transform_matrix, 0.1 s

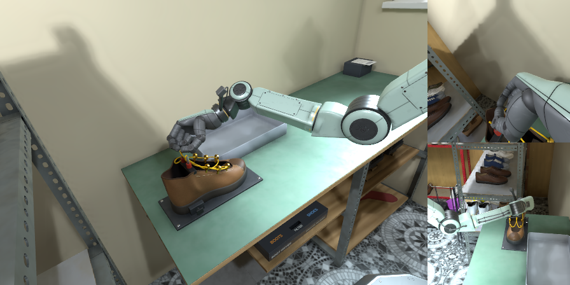R 802 176 194, -4 86 -50, 100 1 -5, 0, tips 22 45 128, 25 66 130, 8 52 84, -13 49 76. Base. Camera 352 628 622, 48 -68 -55, -85 -50 -13
matrix: 0.034 0.999 -0.037 0.802 0.506 0.015 0.863 0.176 0.862 -0.048 -0.505 0.194; gripper: 0.000; thumb: 0.022 0.045 0.128; index: 0.025 0.066 0.130; middle: 0.008 0.052 0.084; ring: -0.013 0.049 0.076
base: 0.000 0.000 0.000

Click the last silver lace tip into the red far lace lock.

matrix: 0.034 0.999 -0.037 0.802 0.505 0.015 0.863 0.176 0.863 -0.048 -0.504 0.194; gripper: 0.008; thumb: 0.022 0.037 0.129; index: 0.024 0.076 0.131; middle: 0.008 0.051 0.087; ring: -0.013 0.048 0.079
